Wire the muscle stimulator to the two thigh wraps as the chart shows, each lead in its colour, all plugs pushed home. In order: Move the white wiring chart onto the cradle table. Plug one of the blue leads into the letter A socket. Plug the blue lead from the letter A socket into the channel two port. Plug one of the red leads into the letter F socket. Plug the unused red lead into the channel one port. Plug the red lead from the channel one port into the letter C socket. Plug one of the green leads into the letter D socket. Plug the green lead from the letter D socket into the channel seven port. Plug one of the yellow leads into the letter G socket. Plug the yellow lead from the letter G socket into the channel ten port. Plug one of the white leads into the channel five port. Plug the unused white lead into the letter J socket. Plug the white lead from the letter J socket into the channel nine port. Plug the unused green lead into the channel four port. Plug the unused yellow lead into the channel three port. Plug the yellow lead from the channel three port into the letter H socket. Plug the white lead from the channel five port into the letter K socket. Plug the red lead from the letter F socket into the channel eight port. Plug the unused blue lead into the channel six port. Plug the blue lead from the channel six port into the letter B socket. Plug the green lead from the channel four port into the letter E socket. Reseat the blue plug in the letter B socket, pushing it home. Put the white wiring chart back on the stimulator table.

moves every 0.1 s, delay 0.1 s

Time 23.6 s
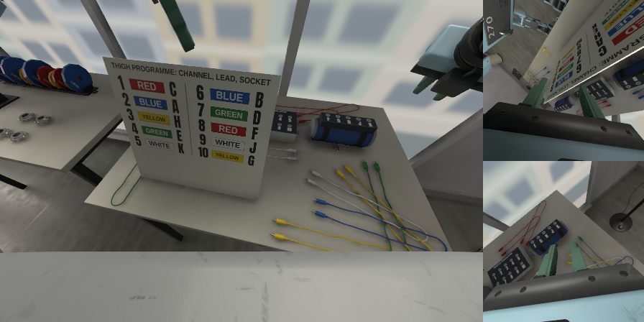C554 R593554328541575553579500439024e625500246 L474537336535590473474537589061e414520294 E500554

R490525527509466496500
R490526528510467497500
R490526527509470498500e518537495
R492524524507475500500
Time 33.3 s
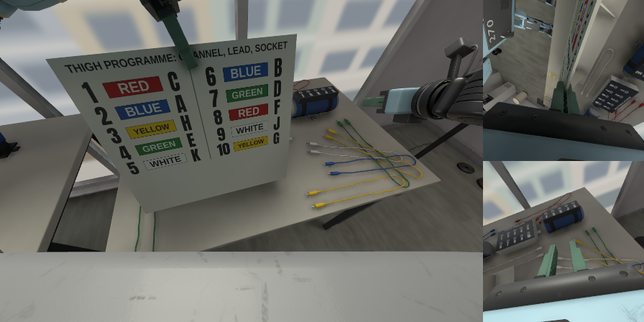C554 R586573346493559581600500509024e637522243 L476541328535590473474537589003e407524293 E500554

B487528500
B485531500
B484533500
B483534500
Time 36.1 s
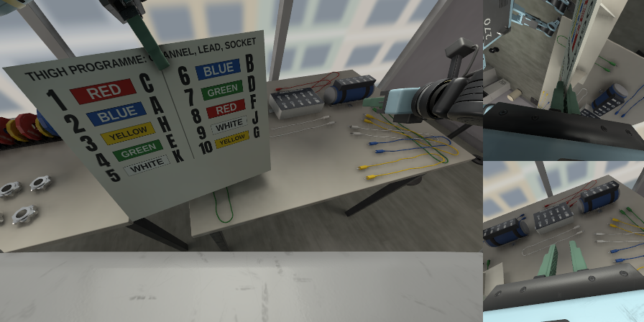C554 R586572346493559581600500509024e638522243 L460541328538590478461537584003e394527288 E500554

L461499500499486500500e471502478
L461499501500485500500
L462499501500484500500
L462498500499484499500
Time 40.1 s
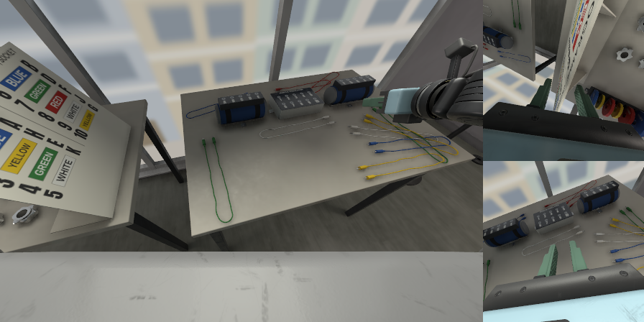C554 R586572347493559581600500509024e638522244 L357555329528589535411538476053e356539241 E500554

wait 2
L500499500
L498495500
L496489499
L492480498
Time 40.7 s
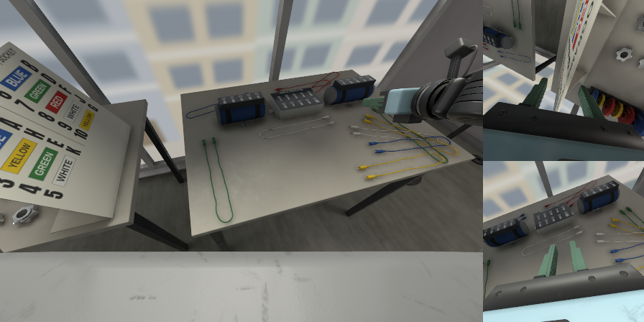C554 R586573347493559581600500509024e638522244 L357555329528589535411538476060e356539242 E500554

L489471497
L487467496
L488469496
L491476498
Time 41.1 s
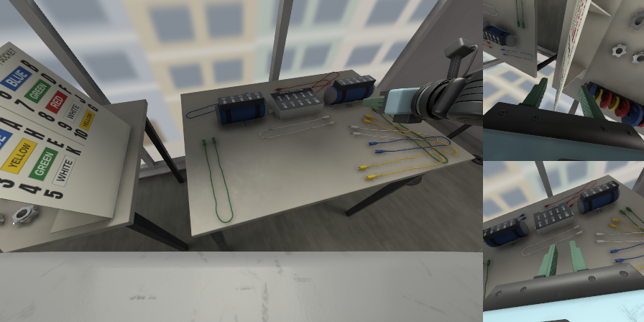C554 R586573347493559581600500509024e638522244 L352543327528589535411538476060e358534246 E500554

L495486499
L497494499
hold
hold
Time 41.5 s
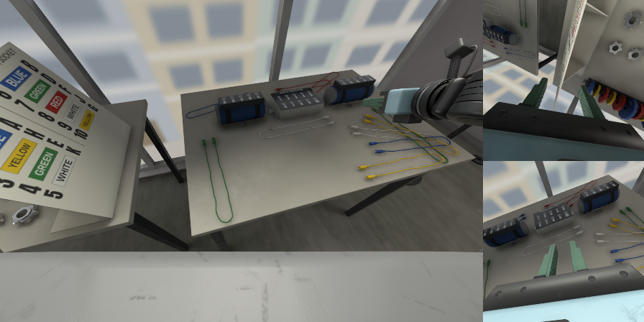C554 R586573347493559581600500509024e638522244 L350535326528589535411538476060e360530250 E500554

hold
hold
L507498505499502501465e503494504
L516496511499506502500
L530497519499512503500
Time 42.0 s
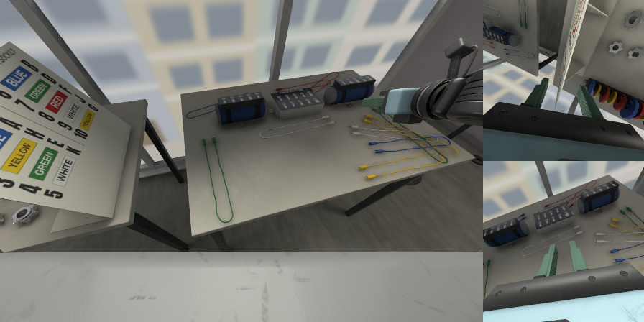C554 R586572347493559581600499509024e638522244 L352535328528590534410537478049e361529250 E500554

L542500525498517505500
L547502529498521506500
L548505530499524507500
L546510528500526508500
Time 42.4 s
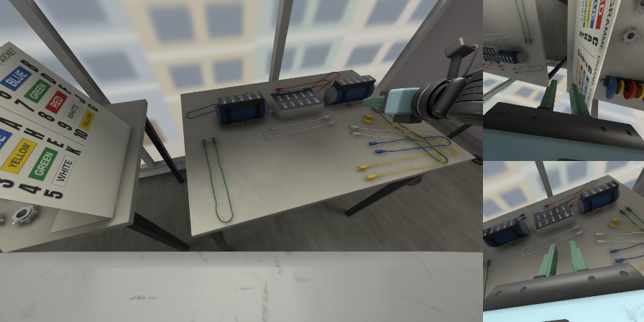C554 R586572346493559581600499509024e638522243 L369535339529593523404529503025e367526261 E500554

L544515527501527508500e523496527
L540521526501527507500e522499523
L539525525502527507500
L537531523503527507500
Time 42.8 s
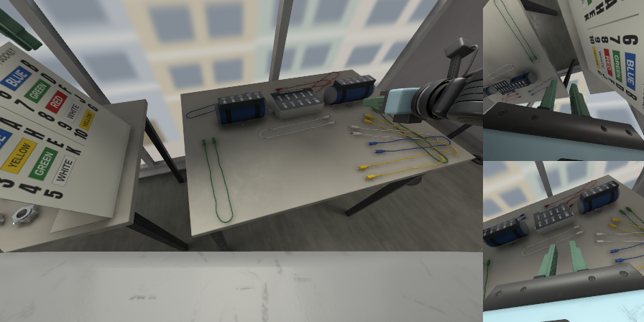C554 R586573347493559581600500509024e638523244 L388543351526596513411518542025e378525274 E500554

L535535523504527507500
L534536523504525507500
L535537523504523506500
L533535522504520504500
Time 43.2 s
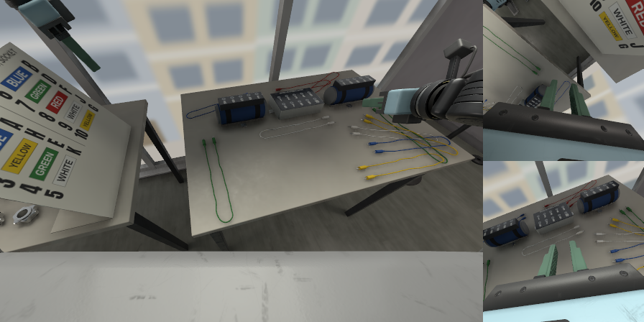C554 R586573347493559581600499509024e638522244 L404558361520598509433507574025e386530283 E500554

L528530519504515503500
L519521513503510502500
L511512508502505501500
L505505503501502500500
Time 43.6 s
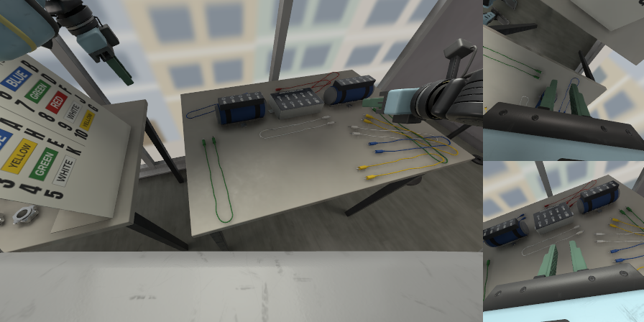C554 R586573347493559581600500509024e638522244 L415570368518598510450501587025e393535289 E500554

hold
L500500500
hold
hold
B501498500
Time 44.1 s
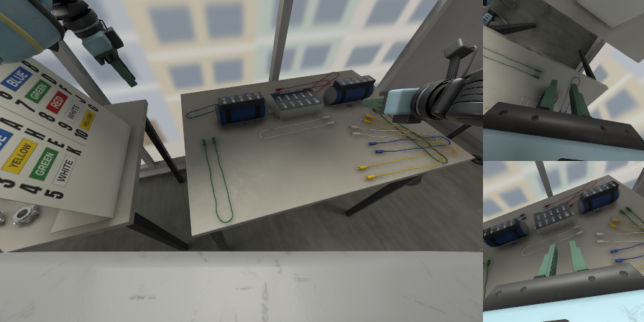C554 R586573347493559581600500509024e638522244 L416571369518598510451500587025e394536290 E500554

B503495500
B505492500
B508489500
B510487500
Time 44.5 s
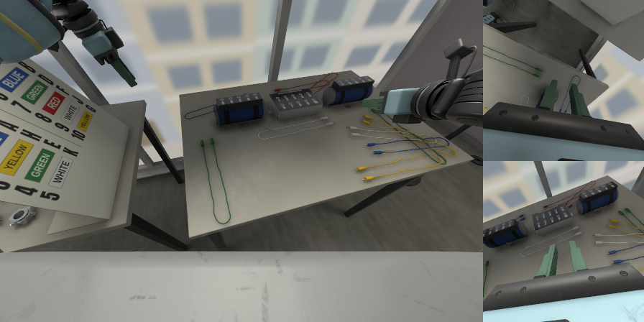C554 R586573347493559581600499509024e638522244 L416571369518598510451500587025e394536290 E500554

B512484500
B513481500
B515478501
B517475501
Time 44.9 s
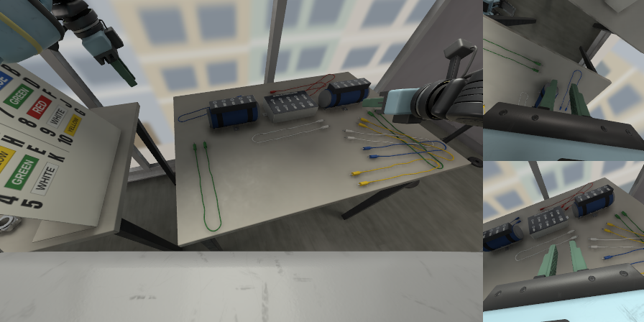C554 R586573347493559581600499509024e637522243 L416571369518598510451500587025e393536289 E500554

B519472500
B521470500
B522469500
B523467500
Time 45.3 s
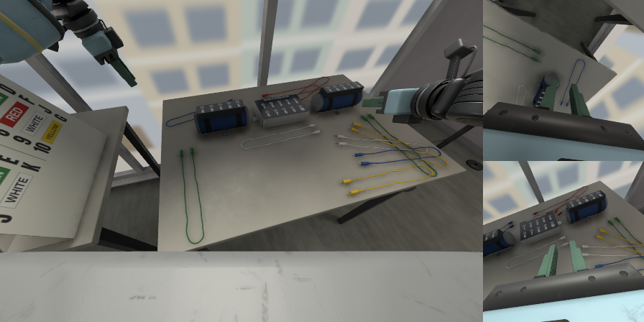C554 R586573347493559581600500509024e636522242 L416570369518598510451500587025e392536289 E500554

B524466501
B525465501
B525463500
B526462500
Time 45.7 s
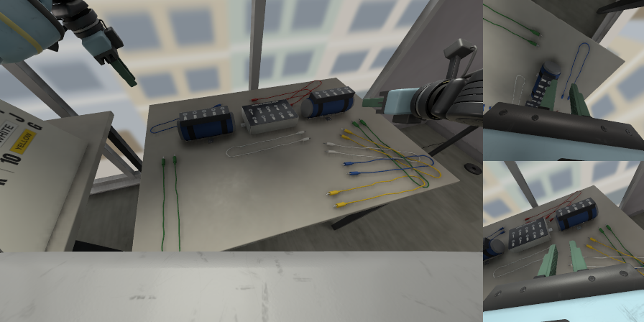C554 R586573347493559581600499509024e636522242 L416571369518598510451500587025e392536288 E500554

B527462501
B527461501
B527461500
B527461500
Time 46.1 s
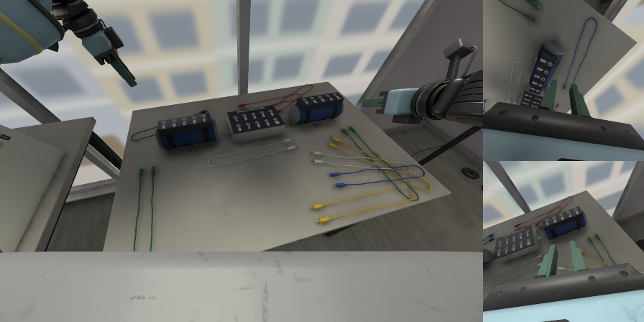C554 R586573347493559581600499509024e636522242 L416571369518598510451500587025e392536288 E500554

B527462500
B526462501
B526463501
B525464500
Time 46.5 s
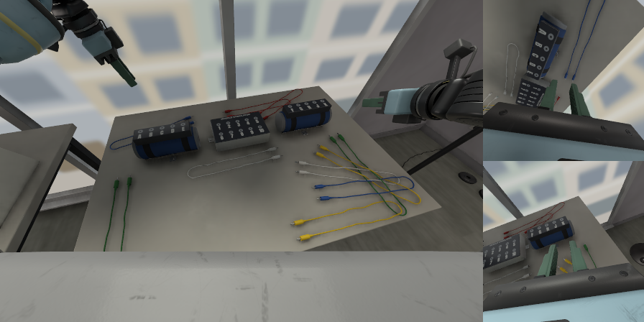C554 R586573347493559581600500509024e636522242 L416571369518598510451500587025e392536288 E500554

B524466500
B523467501
B521469501
B520471500
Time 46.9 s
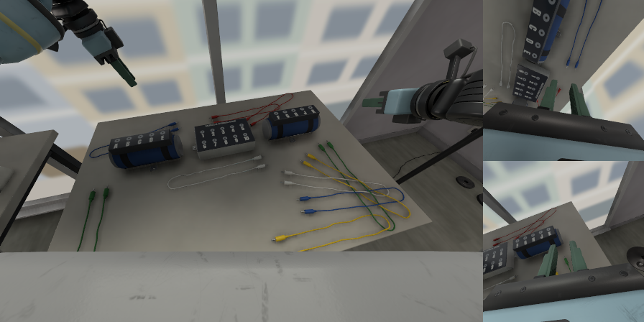C554 R586573347493559581600500509024e636522242 L416571369518598510451500587025e392536289 E500554

B519473500
B517475500
B515478500
B514481500
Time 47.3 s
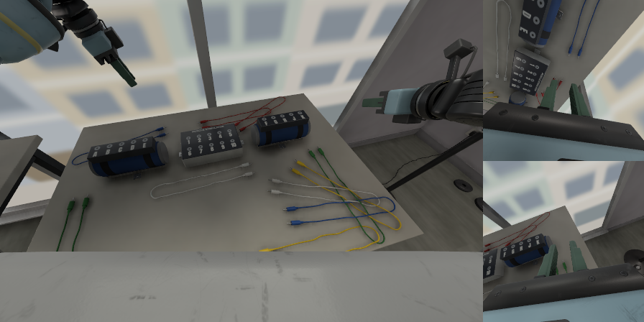C554 R586573347493559581600500509024e638522243 L415571369518598510451500587025e394536290 E500554

B512483500
B509486500
B507489501
B505493501
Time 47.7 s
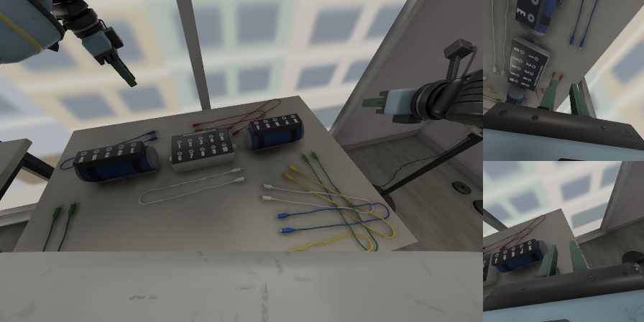C554 R586573347493559581600500509024e638522243 L415571369518598510451500587025e394536290 E500554

B503496500
L499500500
hold
hold
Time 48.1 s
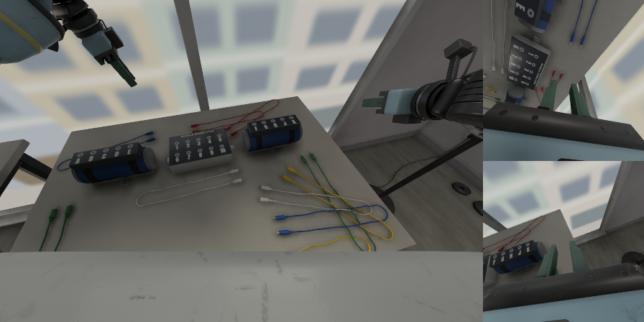C554 R586573347493559581600500509024e638522244 L416571369518598510451500587025e394536290 E500554

hold
hold
L495506499
L489514497
L479525495
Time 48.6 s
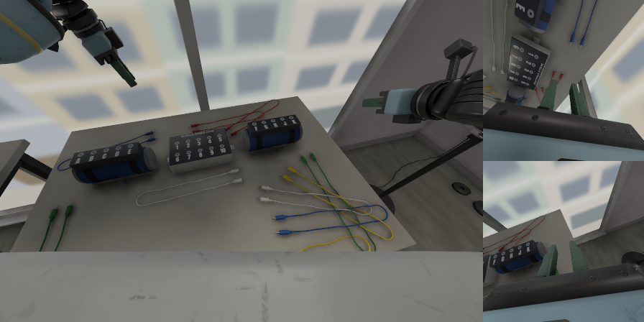C554 R586573347493559581600500509024e638522244 L415571369518598510451500587025e393537290 E500554

L472534493
L470540492500501500500
L473544493
L478547495
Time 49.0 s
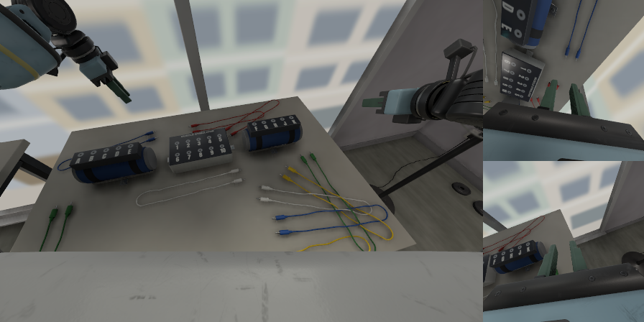C554 R586573347493559581600500509024e638522244 L404585366518598510451500587025e386544285 E500554

L483549496500501500500e492519493
L490546497e495516495
L495540498
L498528500
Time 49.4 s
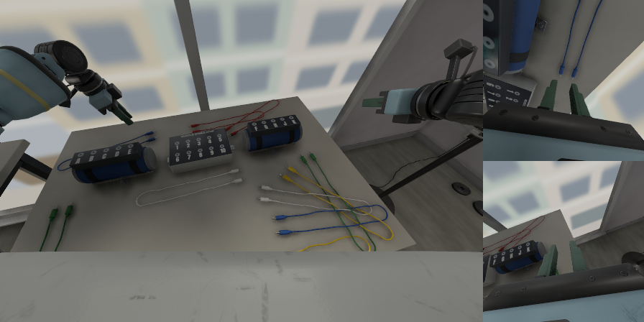C554 R586573347493559581600500509024e638522244 L397604364518598510452500588025e382553282 E500554

L499516501
L500508500
hold
hold
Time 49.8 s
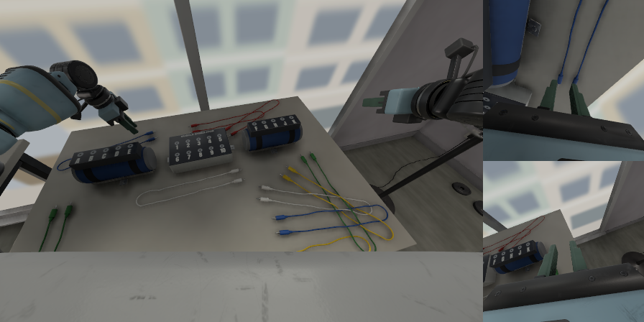C554 R586573347493559581600500509024e638522243 L396614364518598510452500588025e382557282 E500554

hold
hold
L503504500501500497500
L505510501503500494500
L508517502506500490500
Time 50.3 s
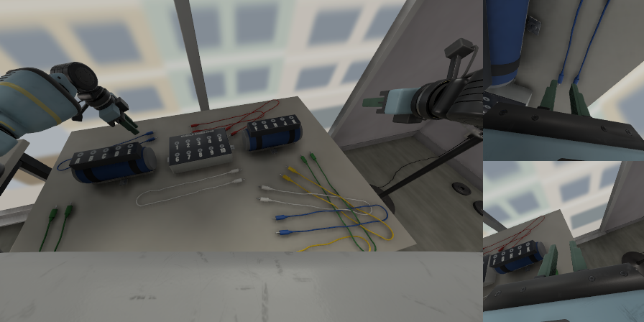C554 R586573347493559581600500509024e638522244 L397616364521597511452500588025e382557281 E500554

L512521504508499485500
L512523504508499484500
L510522504508500486500
L508519503505500492500
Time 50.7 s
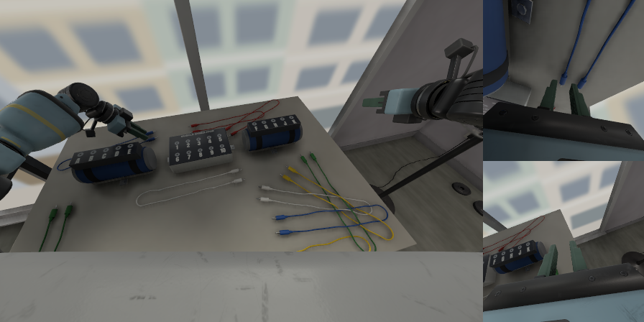C554 R586573347493559581600500509024e638522244 L401625365540589522452500588025e380565278 E500554

L505516502
L504511502
L501507501
hold
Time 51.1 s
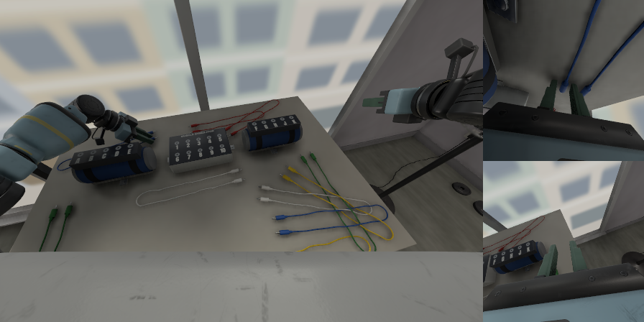C554 R586572347493559581600500509024e638522244 L403630366544586524452500588026e381570277 E500554

L501504500500500500475
hold
hold
hold
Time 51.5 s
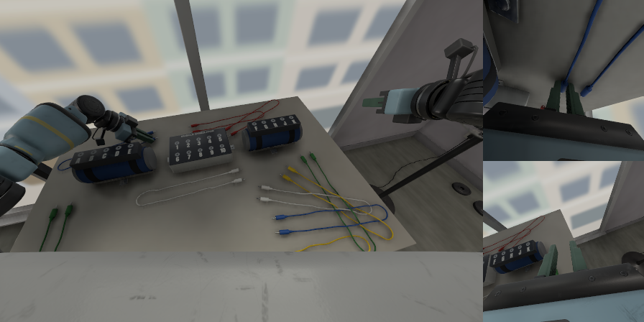C554 R586573347493558581600500509024e638522244 L404630366545586524452500588012e381570277 E500554

hold
hold
L499494500499500502500
L497482498497500505500
L495465497494500511500e496473505
